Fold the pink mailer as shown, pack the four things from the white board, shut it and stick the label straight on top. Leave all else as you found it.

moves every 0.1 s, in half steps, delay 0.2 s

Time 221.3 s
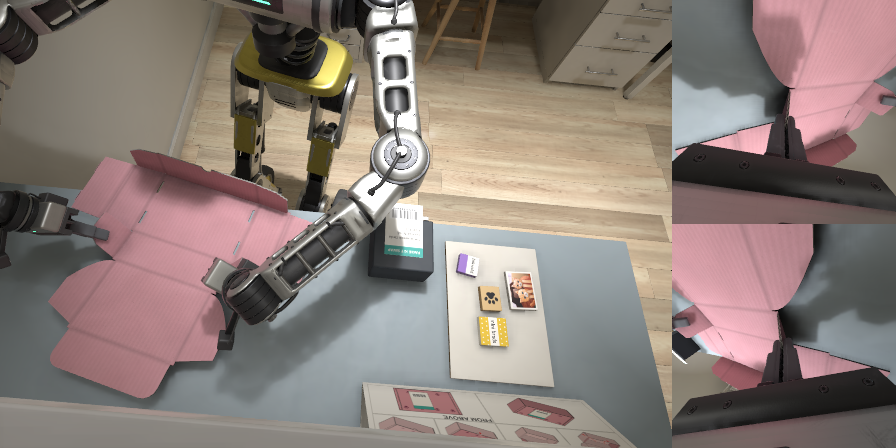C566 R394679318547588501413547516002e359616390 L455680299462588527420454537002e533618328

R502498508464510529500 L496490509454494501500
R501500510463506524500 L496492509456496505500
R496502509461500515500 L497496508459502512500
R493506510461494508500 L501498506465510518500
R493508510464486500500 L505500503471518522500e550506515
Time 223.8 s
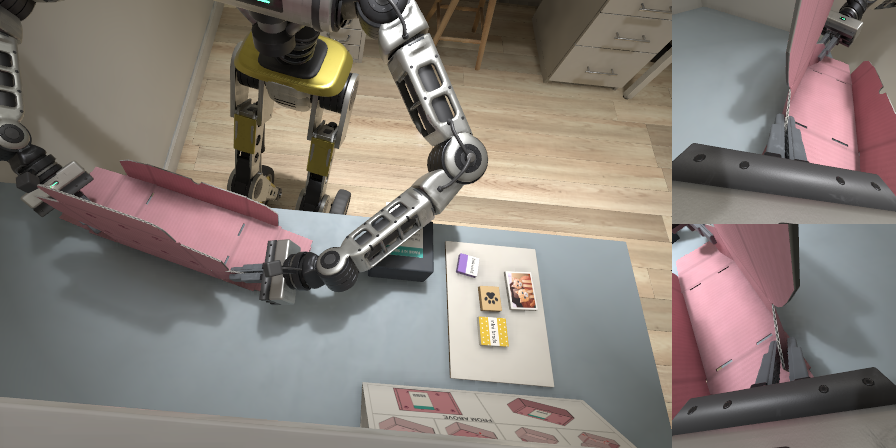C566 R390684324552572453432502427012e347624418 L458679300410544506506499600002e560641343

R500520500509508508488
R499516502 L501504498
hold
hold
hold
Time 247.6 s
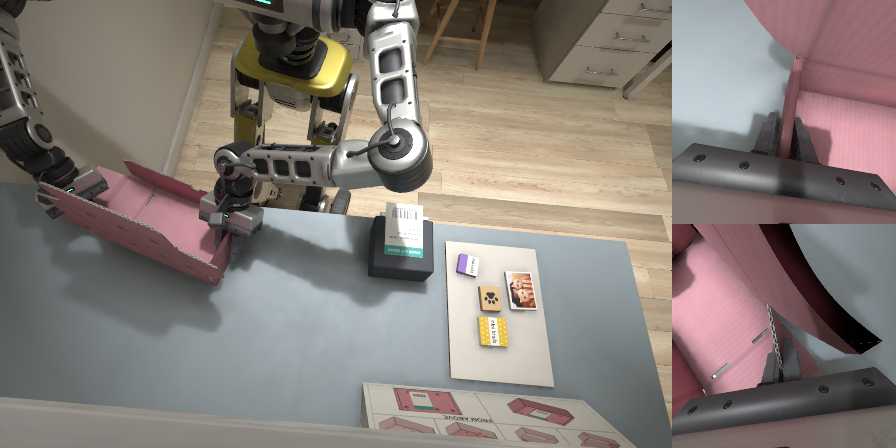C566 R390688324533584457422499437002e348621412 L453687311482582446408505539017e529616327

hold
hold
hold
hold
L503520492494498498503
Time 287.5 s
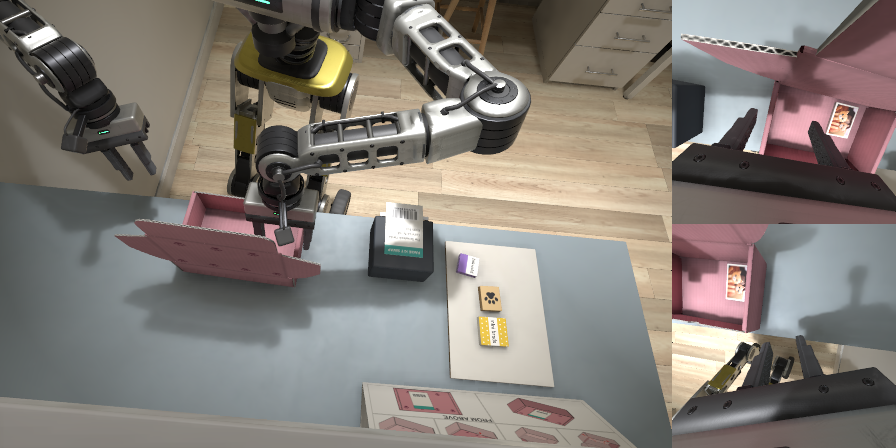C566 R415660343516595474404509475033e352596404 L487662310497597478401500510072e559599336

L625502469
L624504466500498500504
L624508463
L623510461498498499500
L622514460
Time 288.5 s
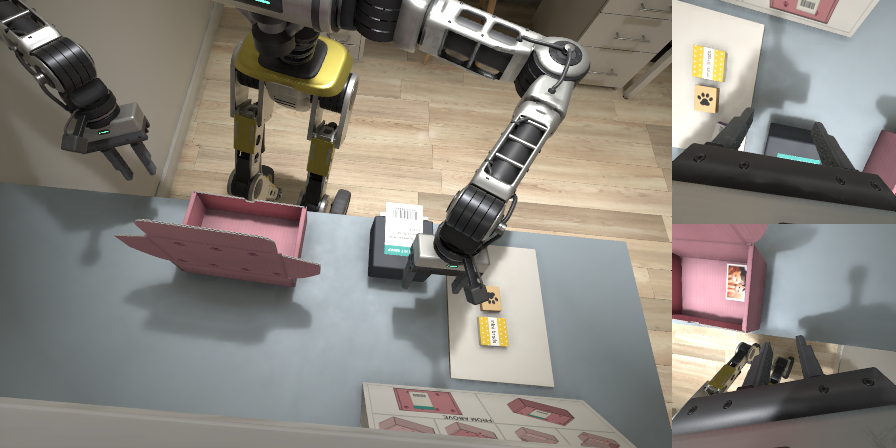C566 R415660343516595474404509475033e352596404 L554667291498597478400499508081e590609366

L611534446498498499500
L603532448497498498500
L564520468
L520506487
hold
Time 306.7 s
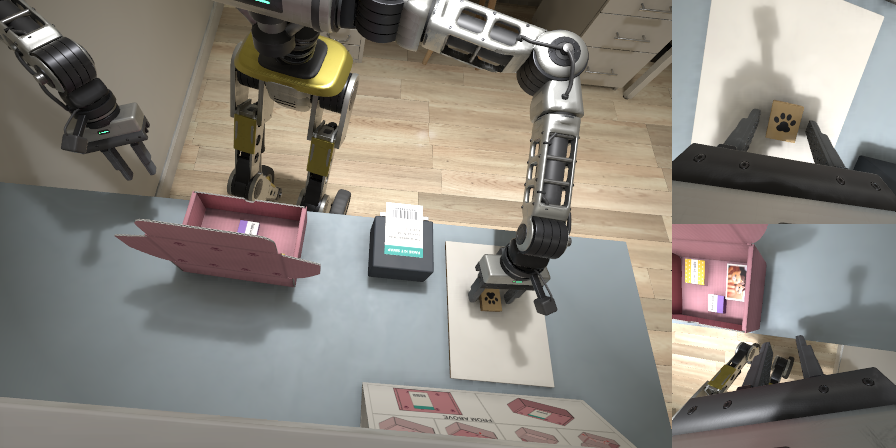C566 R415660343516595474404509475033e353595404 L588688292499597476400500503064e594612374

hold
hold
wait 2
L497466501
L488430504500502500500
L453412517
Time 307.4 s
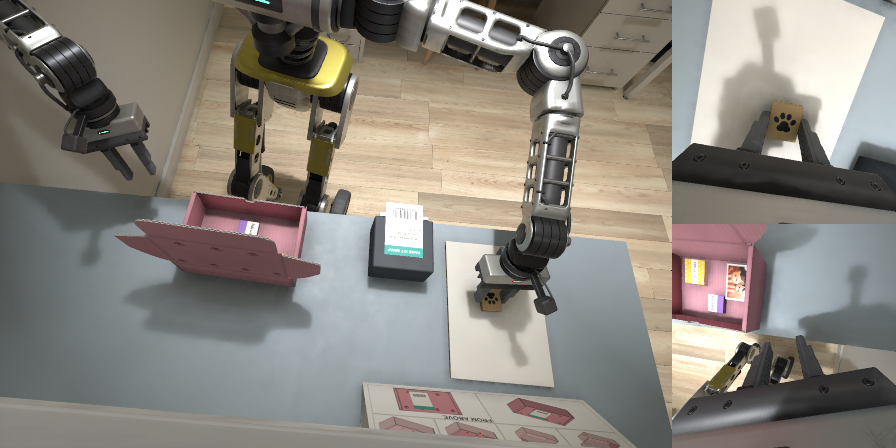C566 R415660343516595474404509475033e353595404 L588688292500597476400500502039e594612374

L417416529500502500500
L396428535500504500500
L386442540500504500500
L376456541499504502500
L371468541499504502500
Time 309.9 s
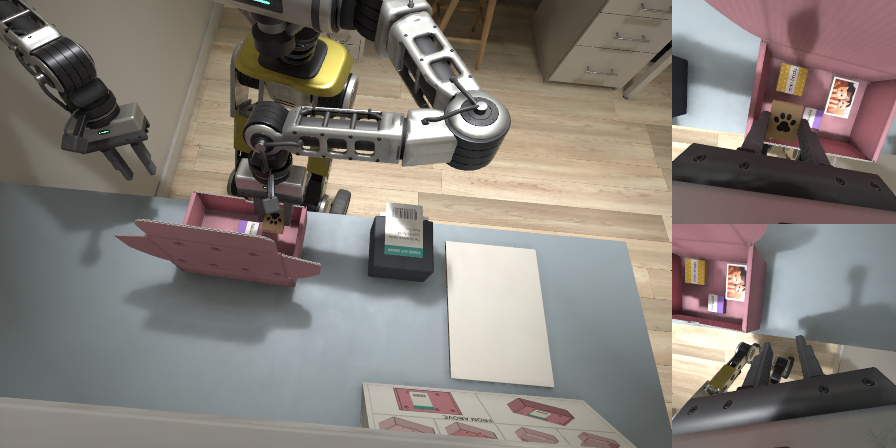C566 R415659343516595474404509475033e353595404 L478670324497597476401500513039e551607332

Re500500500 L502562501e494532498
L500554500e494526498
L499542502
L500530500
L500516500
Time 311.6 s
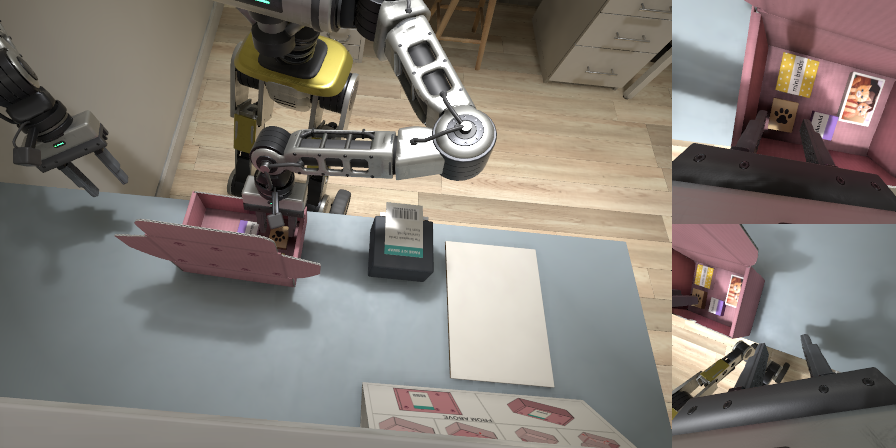C566 R398656330534590473414518452046e349602410 L478677324497597476401499512047e551609332

L498412499493500500500e501452506
R502500501 L501406498489500502500
L501438498492500502500
L501478498
hold
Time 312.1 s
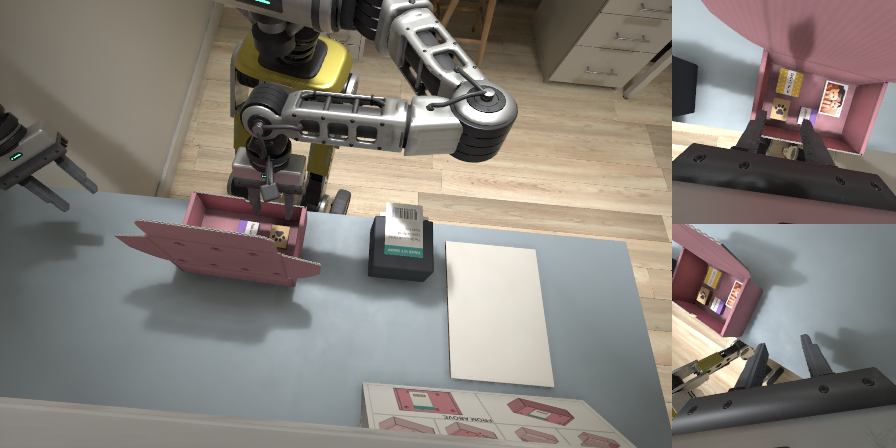C566 R394655326539588473419519444046e349603409 L478655324496595471401499512047e552598333

hold
B499500501
B493500511
B483500529
B473499545
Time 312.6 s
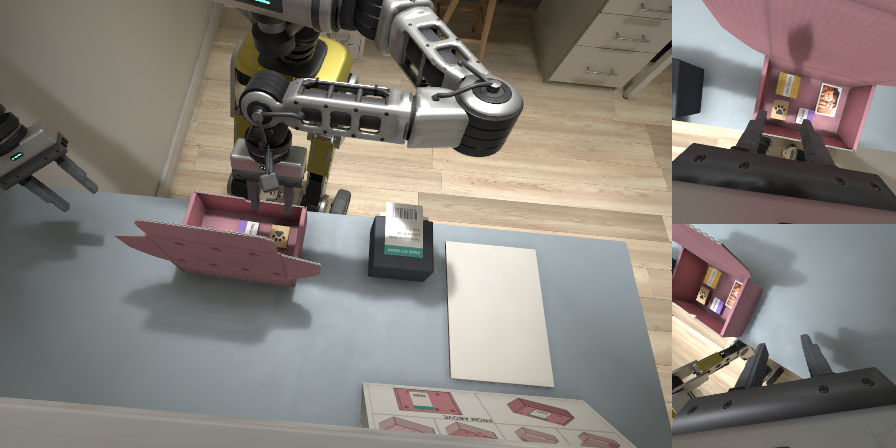C566 R394655326539588473419519444046e349603409 L479654324496595471401499512047e554598335

R504496500 B469498551
L502500501 B472499547
R498502499 B480499533
B492500514
R496502500 L497502498
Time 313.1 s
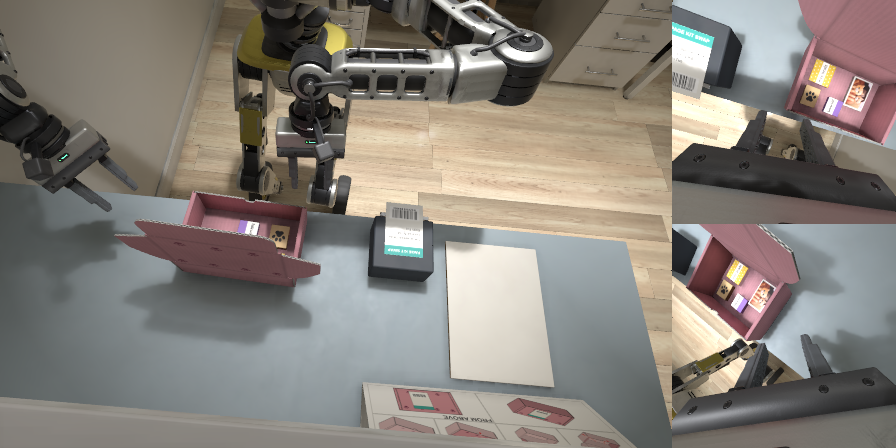C566 R413654328543588479428518433046e357603403 L497654338500595470400499497047e569598358

hold
R500500500 L498500499
hold
hold
L500500500
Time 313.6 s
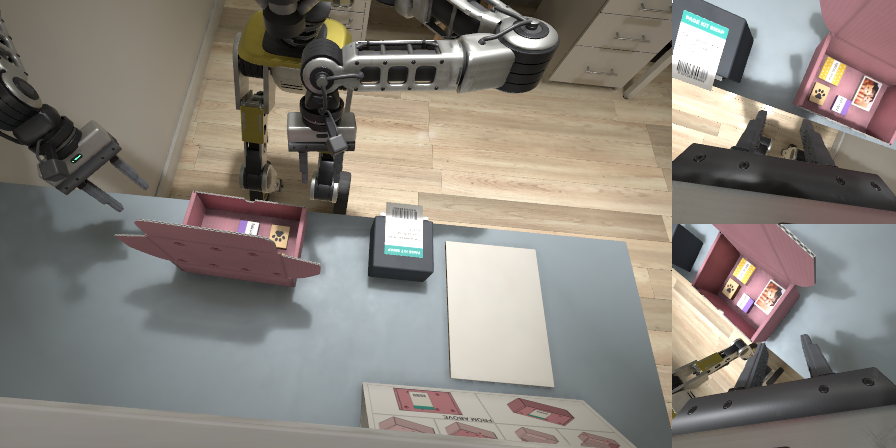C566 R416654328543588480430518431046e358603402 L500654340501595470400499495047e571598362

hold
hold
hold
R495486475488478492500 L506500480498524506500
R487472451478458483500 L511502462498548511500
R486466441474452478500 L516504453497558512500
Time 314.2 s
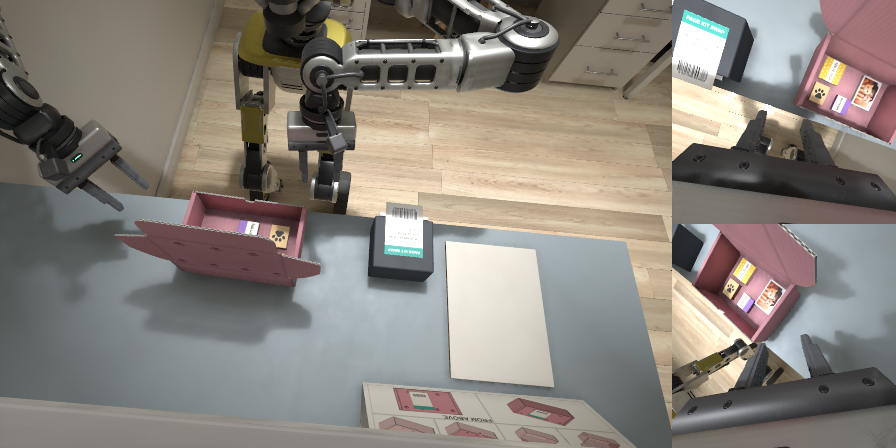C566 R415653326546586480435518426046e358604402 L500654339498595470400498501047e573599364

R486466441473452480500 L515502455496558514500
R485466443473450480500 L514500457496558514500
R491470444474452481500 L514502457497558512500
R510494454479464484500 L514502457497558512500
R529518466485476490500 L517500456496560514500
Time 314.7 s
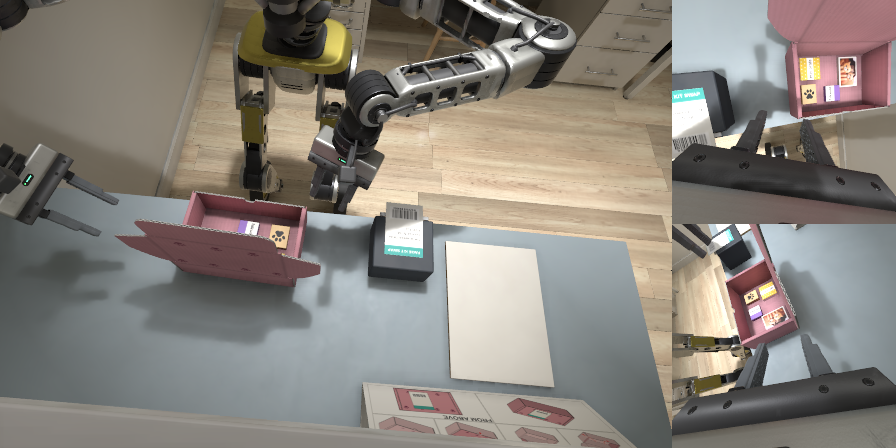C566 R412645312568572486472507404046e364609393 L504654328473593474413488547047e583604371

R524518482 L515494450492564516500e502514501
L513488444488564518500e493514493
R498500499 L506482447484556521500e485514486
R497502501500500500500 L501478451483548520500
L500472448481546521500
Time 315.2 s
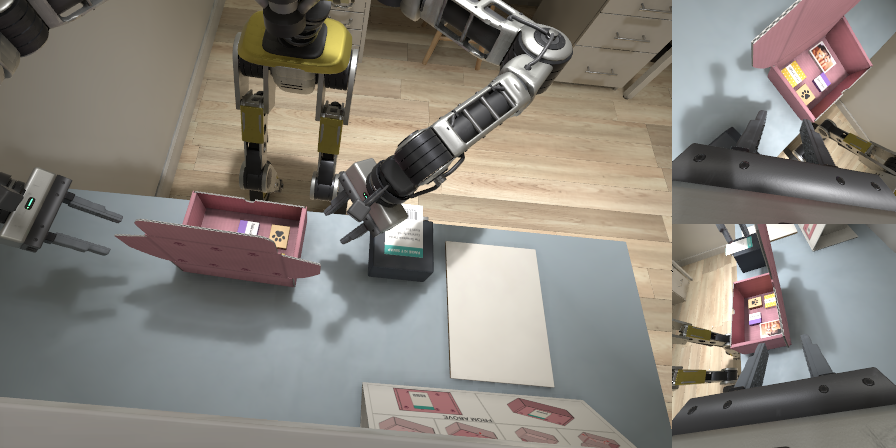C566 R416647306574567491487500401046e373612383 L507653314449586491454482587047e585609372

L500470445480546523500
L499468442479546525500
L495472445480546523500
L480496461484536518500
L465518477490522512500
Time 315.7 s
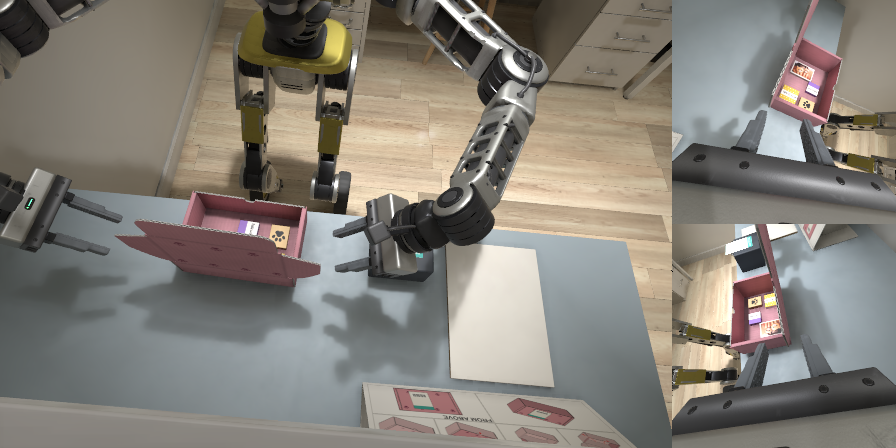C566 R416647306574567491488500401046e373613383 L507644298429571505502495600047e572614362

L473520490494510506500
hold
hold
hold
R517514496e504502498 L486514500
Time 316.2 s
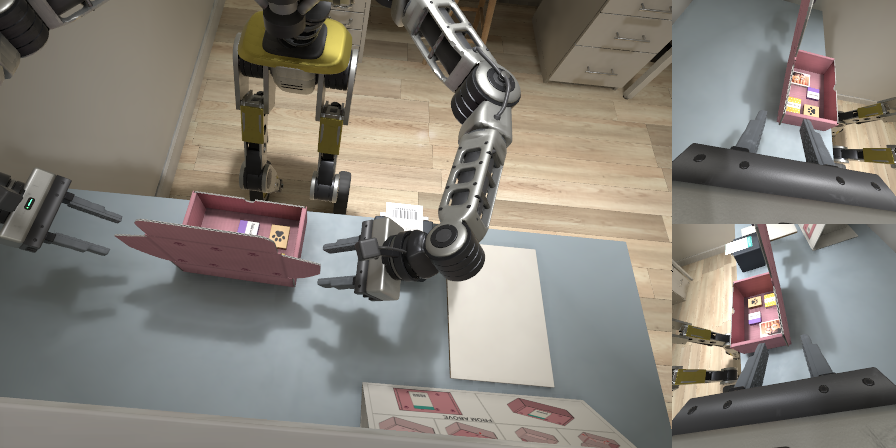C566 R416647306574567491488500401046e373613383 L502647295426567509513500599047e566616358

R535528494e508504495 L470530502
R543536492 L463538505
R538534493 L466532504
R524522496 L479520503
hold
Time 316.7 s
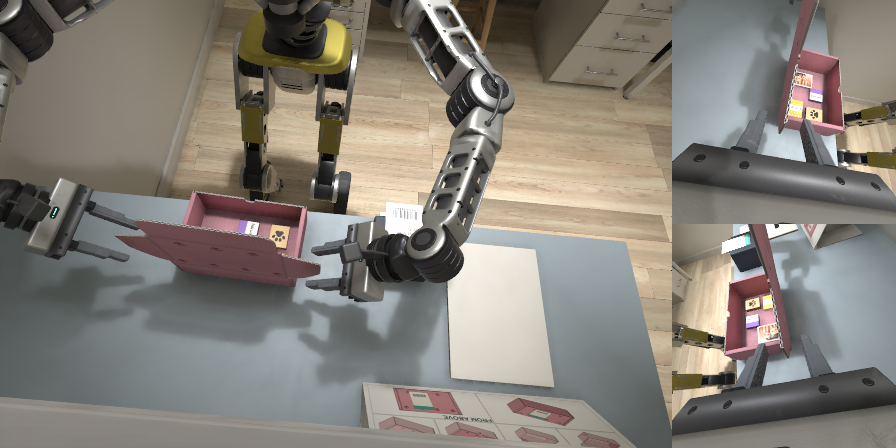C566 R423653305574567491488500401046e374614382 L496653296426567509512500599047e564619358

hold
R500498500500500500460 L500498500500500500460
R498500499500500500460 L500500500500500500460
R500500500500500500460 L500500500500500500460
R500500500500500500486 L500500500500500500488
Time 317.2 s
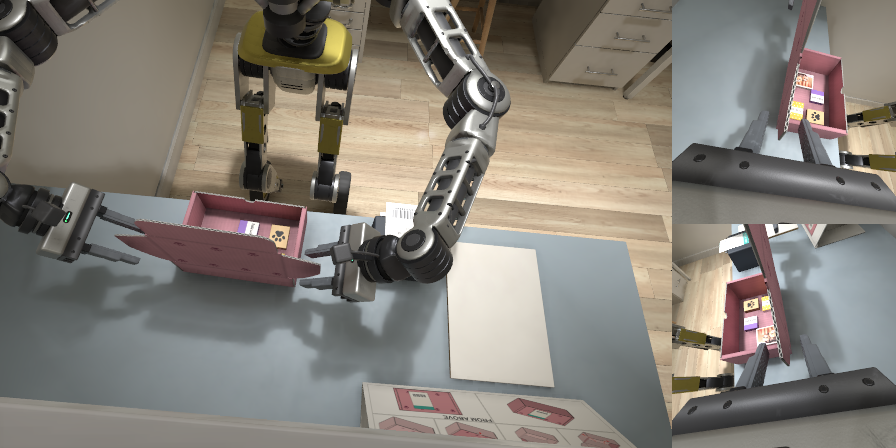C566 R425655305574567491488500401013e375615381 L494655296426567509512500599012e563620358

L500500500
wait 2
R501500506500520500500 L500500504500478500500e539494518
R504500512500542500500 L500500512500456500500
R505500518500550500500 L498500518500448500500
R506502516502550501500 L496500517501450498500
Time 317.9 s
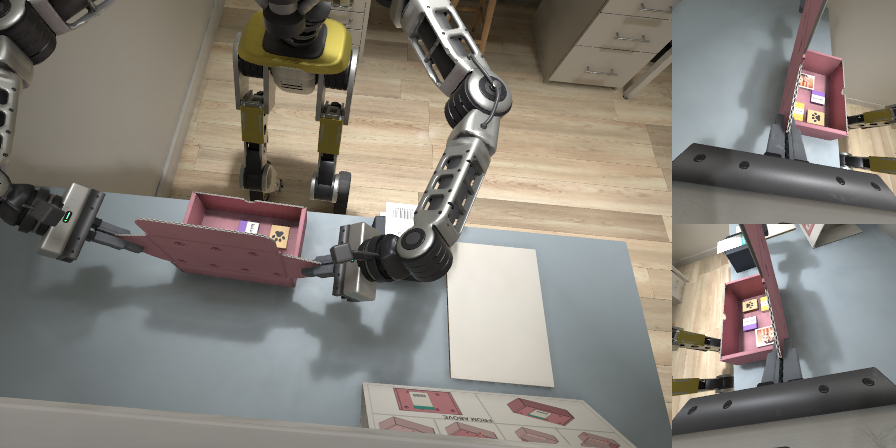C566 R425655305572567483478500403002e369615387 L494655297426567501501500600002e571619362

R508502513502552501500e462468544 L496502514501450498500
R508502513502550501500 L495502516501450498500
R510502511502546501500 L494502513501452498500
R510502511502544501500 L492502512501456498500
R510504511502542501500 L492502512501460498500
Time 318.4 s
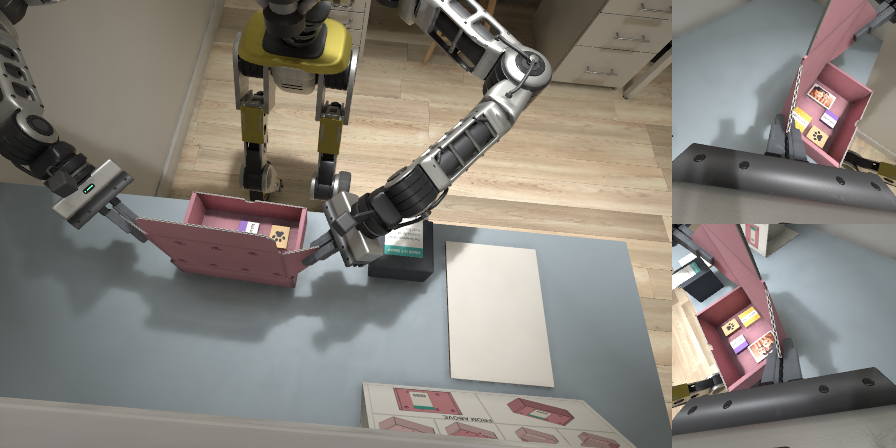C566 R427654309557567452436500423002e360608398 L493654301433567467456500590002e582615370

R511504509502540501500e504486498 L492502512500460500500e496504500
R512504508502540501500e502516494 L492504509500458500500
R512506508500544500500e508534484 L489504510498456499500
R515506507497548501500e518526471 L489504510497452501500
R515508507496550500500e524524463 L487506508494452501500
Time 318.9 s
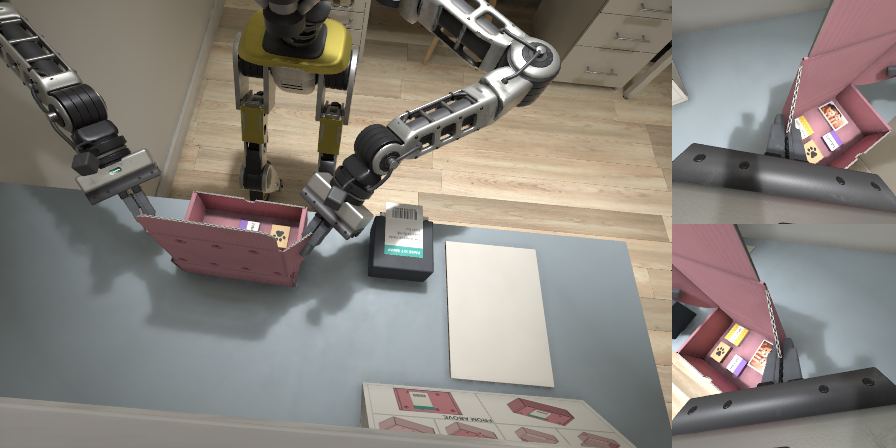C566 R429654312537566434414499450002e360605399 L492654304448566445428501569002e582614370

R515508507493548500500e532524454 L487508508493452503500
R515510507489548498500 L488508511490452505500
R515514510482546498500 L489512514481454507500
R513518513473538497500 L492516516475462510500
R510522518468528498500 L495520518467472510500
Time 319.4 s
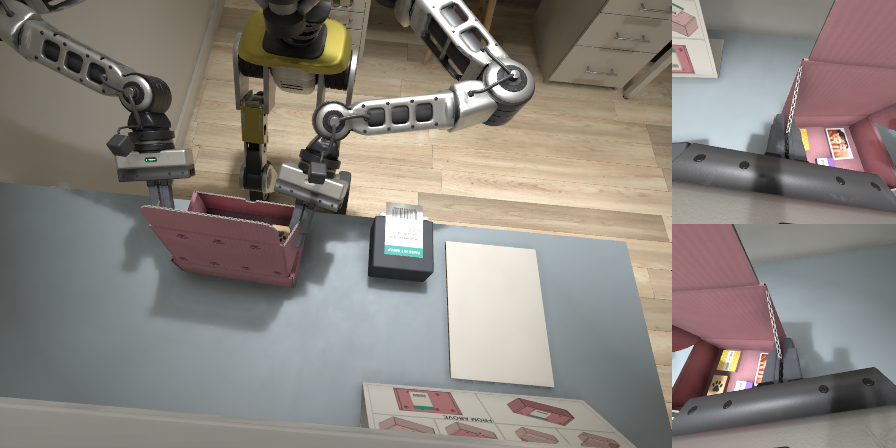C566 R433655314505559419400498493002e366612390 L488655308476559423405502531002e572620363

R505526518464518500500e527550484 L497522519464484508500
R502528518460508503500e520550494 L500524519461492506500
R501528517462500507500e513546501 L504526517460500503500
R499526516468498505500e507538504 L503522514467504500500
R499516509483498504500 L502512508481502500500
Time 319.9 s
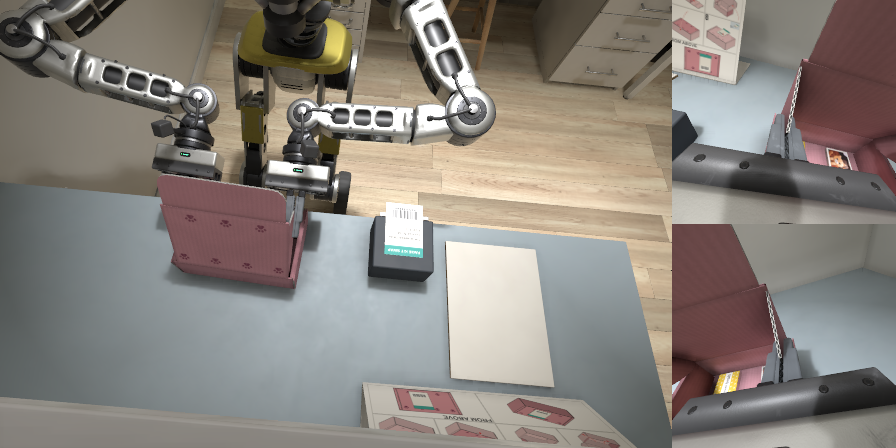C566 R436660319486525404401502515002e375627383 L487660313491525404400498509002e563635362

hold
hold
R498504499503500499512
hold
hold
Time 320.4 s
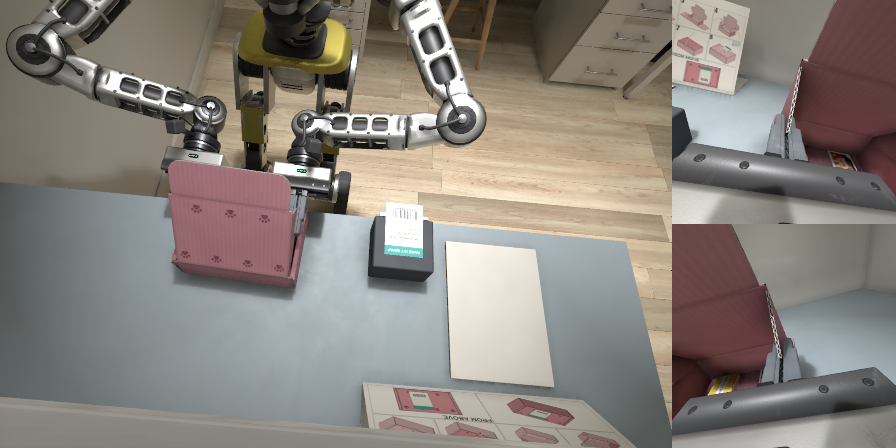C566 R436662321487513402401501513002e376630384 L487662315489513401401499511002e563638363

R498502499 L501502498
hold
R502498518
R506494547
R505490563501498503500
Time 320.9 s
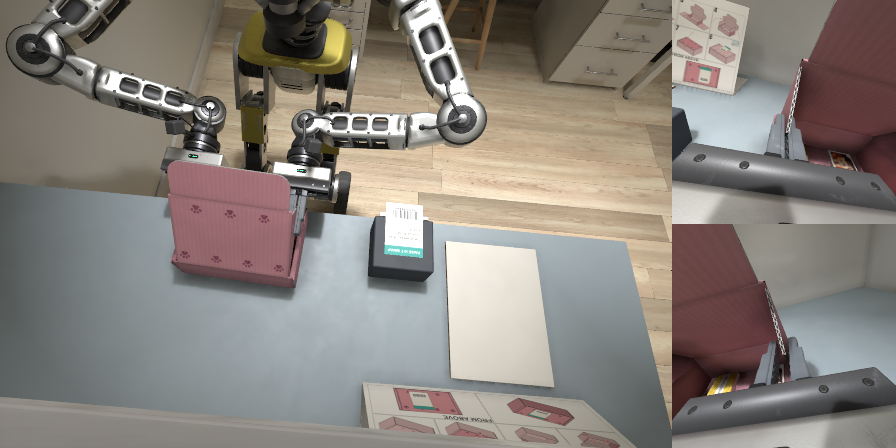C566 R436662322487514402401501513014e376630384 L487662315489514402401499511002e563638363

R500486559501494506505e482494512
R481482540505480510500e447458535
R457474515511460519504e407418581
R443472504515452524500e393406621
R443474504515450524500e410416642
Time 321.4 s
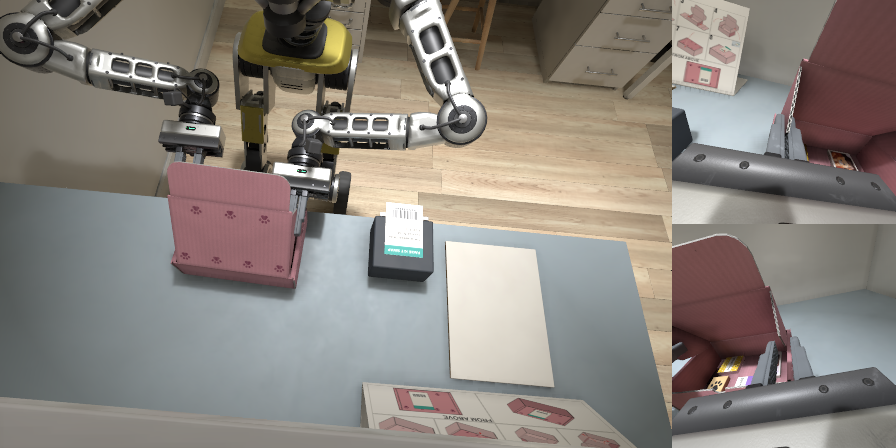C566 R432658335501518402400492497023e364623393 L488662315489513401401499511002e563638363

R451476502515454524504e436440635
R463476495521462523500e465458606 Le500498500
R472474489524468522503e485462567
R487472480525474521500
R500470474527484520500
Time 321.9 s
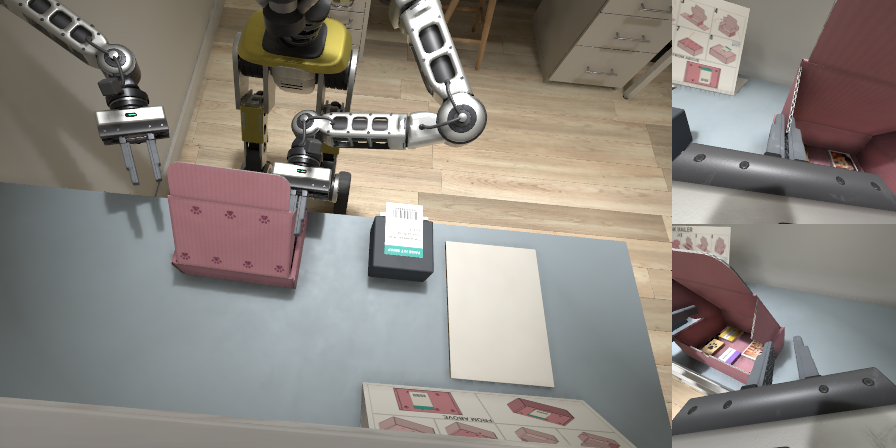C566 R420651334531538413413475458030e349607423 L488662315490513401401499510002e563638363

R507470471530490520500
R506474473530492520504
R506474473527492520500e561380454
R506474473525494521500e565398459
R509474472525494521503e557432460
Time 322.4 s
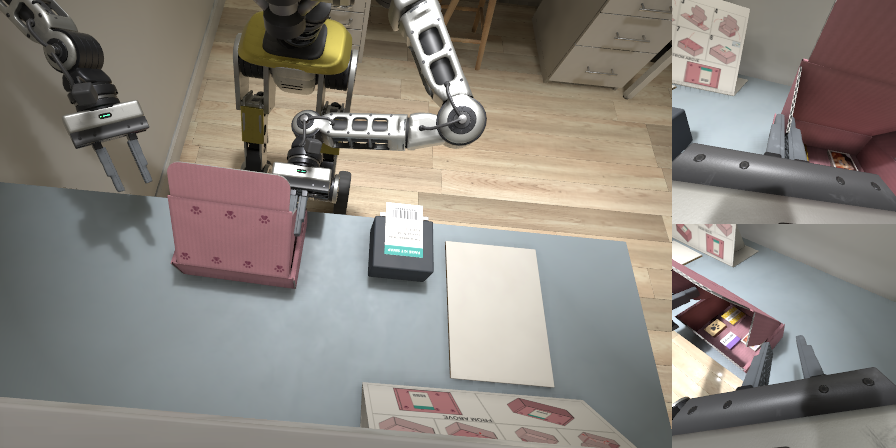C566 R421644327531564430424473441034e359580414 L488662315490513401401499510002e563638363

R517470470530488527500e546470451
R531460467536478533504e543498433
R546458470537468536500e552510419
R552458474534462536503e570502417
R554460475531462537500
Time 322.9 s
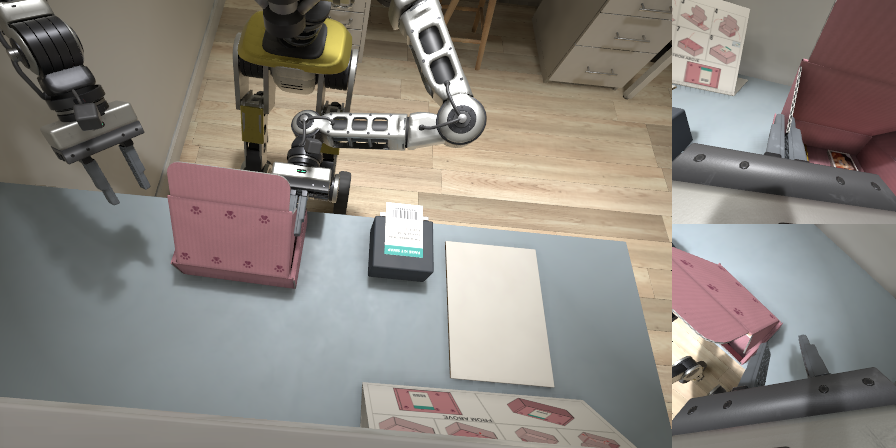C566 R426635319520585452438473426041e370571403 L488662315490513401401499510002e563638363

R557462478528462535500
R568480487525466528500
R580500495522472521500
R589516503519476515500e597510458
R592526512515480510500e588512467
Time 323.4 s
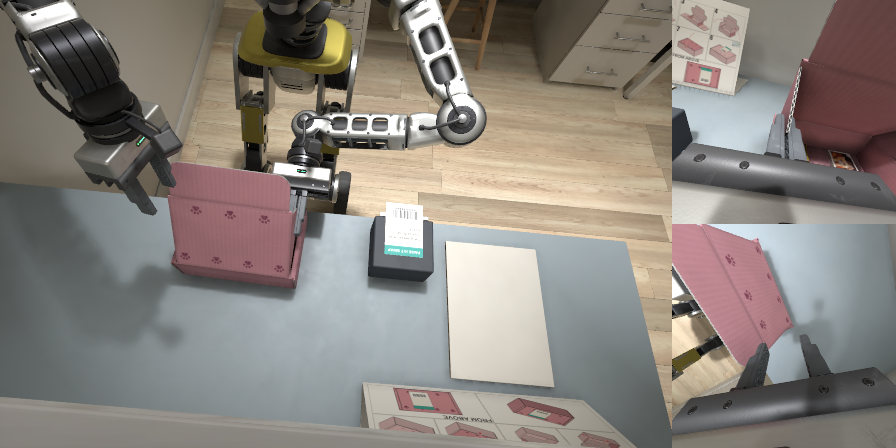C566 R445627314503599483477484404044e399571380 L488662315490513401401499510002e563638363

R566528519510486507500
R532524523
R510522525
R504524527
R503530525
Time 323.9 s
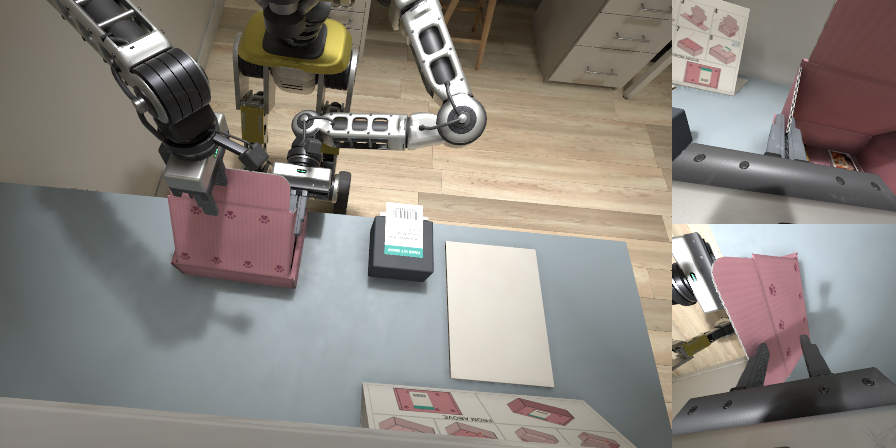C566 R459634319499600491488491401044e410573376 L488663315490513401401499510002e563638363

R501536520500500500500
R500542514497500501500e492500502
R499544509494500501500
R498542499492500502500
R497544491490500501489
